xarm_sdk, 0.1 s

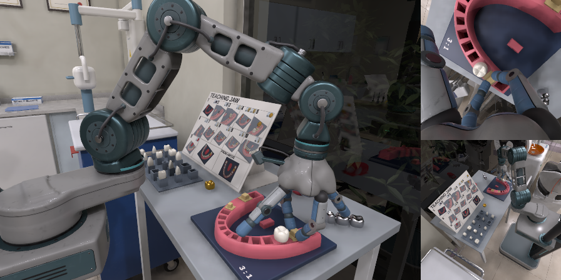R 510 -245 58, -6 1 -100, 99 -16 -6, 160, tips 0 -126 136, 15 0 159, 0 126 136, -14 0 159. Base. Camera 142 -542 383, 46 83 -30, 87 -49 0
arm.set_servo_cartesian([510.2, -245.3, 57.9, -176.4, 0.2, 80.8])
arm.set_gripper_position(850)
arm.move_thumb(0.0, -126.5, 135.6)
arm.move_index(15.1, 0.0, 159.2)
arm.move_middle(0.0, 126.1, 135.6)
arm.move_ring(-14.1, 0.0, 158.9)
base.move(0.0, 0.0, 0.0)

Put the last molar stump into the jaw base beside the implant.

arm.set_servo_cartesian([510.0, -245.2, 55.1, -176.5, 0.2, 80.8])
arm.move_thumb(0.0, -126.6, 135.7)
arm.move_index(3.3, 0.0, 153.8)
arm.move_middle(0.0, 126.4, 135.3)
arm.move_ring(-2.5, 0.0, 153.4)
